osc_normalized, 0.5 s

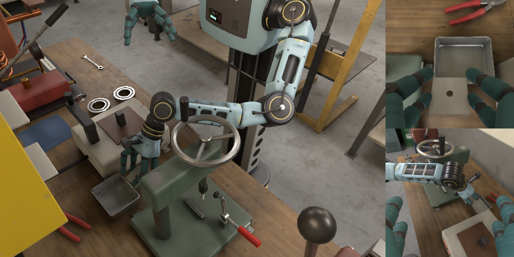R 418 -13 1243, 39 77 -51, 90 -43 5, 112, tips 19 -66 131, 19 66 131, -19 66 131, -19 -66 131. L 636 167 963, 55 2 -83, 1 -100 -1, 38, tips 19 27 131, 19 -27 132, -19 -30 131, -19 30 131. Camera 838 644 1646, -47 -53 -71, -75 66 0

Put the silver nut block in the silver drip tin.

[0.000, -0.005, 0.000, 0.000, 0.000, 0.000, -1.00, 0.000, 0.000, 0.000, 0.000, 0.000, 0.000, 0.000, 0.000, 0.000, 0.000, 0.000, 0.000, 0.304, -0.111, -0.048, -0.008, 0.000, 0.003, 0.32, 0.000, 0.000, 0.000, 0.000, 0.000, 0.000, 0.000, 0.019, -0.006, 0.000, -0.020, -0.006]
